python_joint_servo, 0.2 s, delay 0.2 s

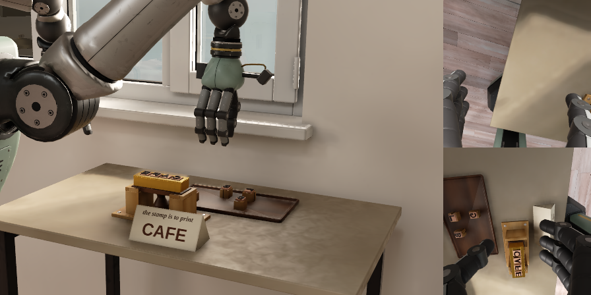R joints 2 133 5 119 -73 42 -43, 378 -430 199, -4 3 -100, -98 18 4, 60, tips 0 -40 145, 23 38 147, 0 38 147, -23 38 147. L joints 128 4 -117 86 -69 39 -100, 538 0 151, 0 0 -100, 0 -100 0, 126, tips 0 76 145, 23 -74 147, 0 -74 147, -23 -74 147. Torso joints 566. Camera -778 -679 461, 95 20 -24, 22 -98 2
right.servo_j([0.030, 2.318, 0.094, 2.073, -1.272, 0.740, -0.756])
right.gripper.move(0.060)
right.move_thumb(0.000, -0.040, 0.145)
right.move_index(0.023, 0.038, 0.147)
right.move_middle(0.000, 0.038, 0.147)
right.move_ring(-0.023, 0.038, 0.147)
left.servo_j([2.228, 0.078, -2.041, 1.502, -1.210, 0.680, -1.750])
left.gripper.move(0.126)
left.move_thumb(0.000, 0.076, 0.145)
left.move_index(0.023, -0.074, 0.147)
left.move_middle(0.000, -0.074, 0.147)
left.move_ring(-0.023, -0.074, 0.147)
torso.move(0.566)

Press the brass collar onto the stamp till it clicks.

right.servo_j([0.038, 2.325, 0.077, 2.062, -1.283, 0.742, -0.784])
right.gripper.move(0.061)
